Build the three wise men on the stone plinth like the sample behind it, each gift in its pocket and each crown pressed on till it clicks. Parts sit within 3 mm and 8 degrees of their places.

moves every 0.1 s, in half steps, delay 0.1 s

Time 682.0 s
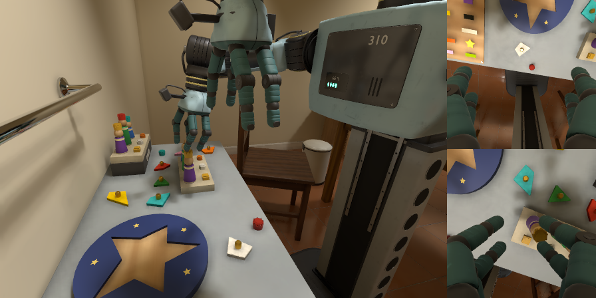C522 R480552383481597486441500580040t519472631i519528631m481528631r481472631e501508466 L505518332500600500462500592112t519566631i519434631m481434631r481566631e559477279

R597508418486452512500e486516461
R599516419484452511500e488518458
R598522421484452511500
R598528421482452510500
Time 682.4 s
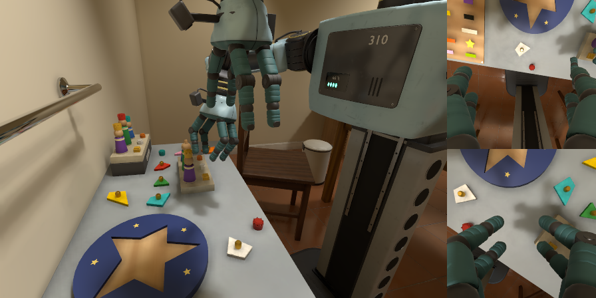C522 R493554371479595476424500565040t519472631i519528631m481528631r481472631e499511460 L505518332500600500462500592112t519566631i519434631m481434631r481566631e559477279

R598536421482452510500
R598546421482452508500
R591556424482454508500
R585570431483456506500e507548457
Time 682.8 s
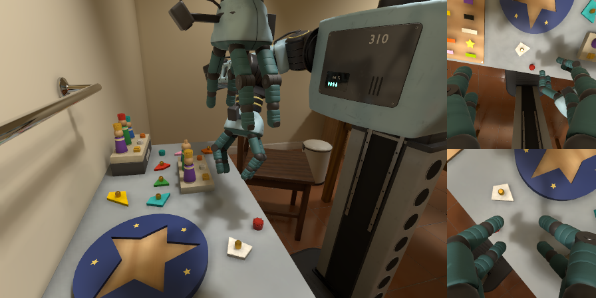C522 R509560357482590461408499540040t519472631i519528631m481528631r481472631e497516452 L505518332500600500462500592112t519566631i519434631m481434631r481566631e559477279

R569574446486466504500e509544468
R546570465490476501500e511536481
R527552481
R511532493
